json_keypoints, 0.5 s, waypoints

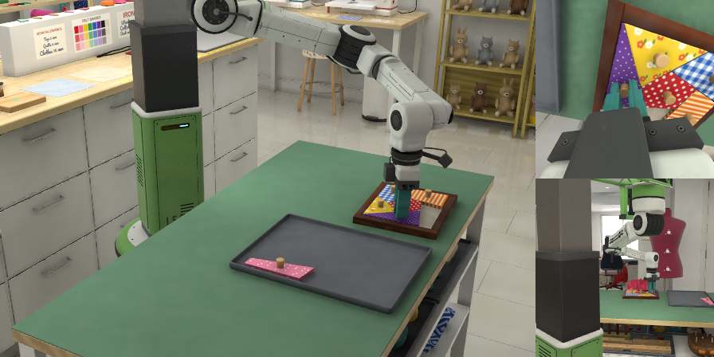R 753 297 35, 0 0 -100, -91 41 0, 16. Base. Camera 1916 -603 711, -83 40 -38, 43 90 1
{"arm": {"points": [753.3, 296.6, 154.6, 769.3, 289.1, 34.6, 736.7, 303.9, 34.7]}, "base": [0.0, 0.0, 0.000]}

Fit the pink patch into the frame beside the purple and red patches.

{"arm": {"points": [752.7, 293.5, 169.2, 778.5, 282.4, 49.2, 727.4, 305.8, 49.2]}, "base": [0.1, -0.2, 0.000]}
